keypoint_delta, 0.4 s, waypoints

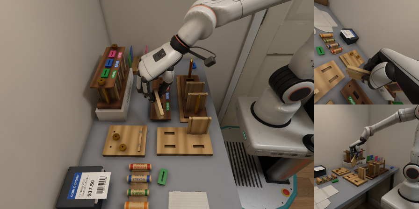R -21 452 464, -7 99 9, -95 -4 -30, 6, tips 21 51 176, 33 78 178, 9 78 177, -14 60 80, -29 54 77. Base. Camera 620, -2 73 68, 100 3 0

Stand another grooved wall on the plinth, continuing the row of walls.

R504488514512487549521487570t504533486i497482493m499486492r499500500l501500501 B500500500
